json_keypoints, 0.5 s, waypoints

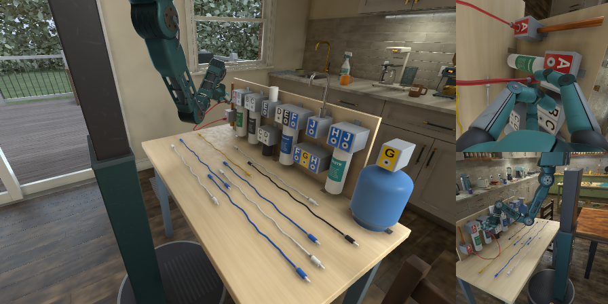R 491 300 255, 69 32 -66, 73 -37 58, 22, tips 0 29 107, 11 6 150, -13 8 152. Base. Camera -134 -735 579, 47 75 -46, 85 -53 0
{"arm": {"points": [408.7, 262.0, 334.1, 475.9, 307.7, 243.4, 506.1, 292.2, 267.5], "thumb": [0.0, 29.3, 106.7], "index": [11.1, 6.4, 150.4], "middle": [-13.1, 7.6, 151.6]}, "base": [0.0, 0.0, 0.000]}

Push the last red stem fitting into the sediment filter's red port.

{"arm": {"points": [424.5, 263.8, 341.7, 490.1, 314.2, 252.6, 519.0, 301.1, 274.9], "thumb": [0.0, 29.2, 106.8], "index": [-10.8, -5.5, 135.4], "middle": [10.5, -6.2, 135.2]}}
